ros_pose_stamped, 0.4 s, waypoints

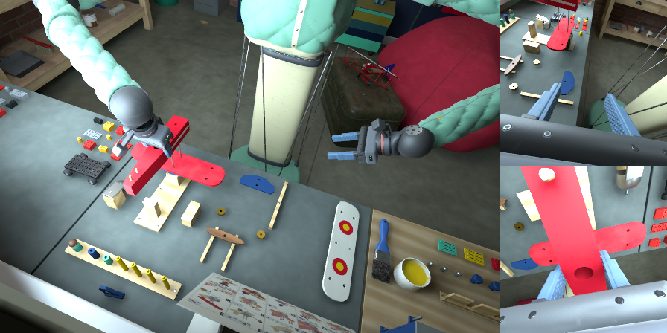R 647 -195 226, -26 0 -97, 1 -100 0, 50. L 440 277 251, 0 -87 -50, -100 0 0, 68. Base. Camera 1080 187 854, -60 -15 -78, -35 93 9
right_pose: {position: {x: 0.6470, y: -0.1955, z: 0.2256}, orientation: {x: 0.992, y: 0.004, z: -0.130, w: 0.002}}
right_gripper: {position: 0.0498}
left_pose: {position: {x: 0.4404, y: 0.2772, z: 0.2510}, orientation: {x: 0.611, y: -0.614, z: 0.354, w: 0.353}}
left_gripper: {position: 0.0676}
base: {forward: 0.0000, left: 0.0000, turn_left: 0.000}

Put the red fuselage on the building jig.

right_pose: {position: {x: 0.6473, y: -0.1954, z: 0.1734}, orientation: {x: 0.992, y: 0.004, z: -0.129, w: 0.002}}
right_gripper: {position: 0.0397}
left_pose: {position: {x: 0.4402, y: 0.2772, z: 0.2511}, orientation: {x: 0.611, y: -0.614, z: 0.354, w: 0.353}}
left_gripper: {position: 0.0683}
base: {forward: 0.0000, left: 0.0001, turn_left: 0.000}
